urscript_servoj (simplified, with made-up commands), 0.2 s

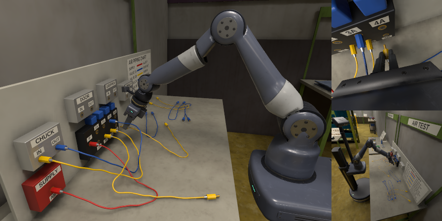R joints 9 47 74 8 31 -15, 685 -79 83, 50 0 -87, 1 -100 1, 13. Torso joints 505. Base. Camera 343 639 458, 21 -91 -37, -97 -22 0
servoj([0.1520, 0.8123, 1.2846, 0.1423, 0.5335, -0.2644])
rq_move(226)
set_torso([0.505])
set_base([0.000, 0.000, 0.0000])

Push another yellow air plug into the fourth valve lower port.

servoj([0.1627, 0.8381, 1.2386, 0.1478, 0.5549, -0.2769])
rq_move(254)
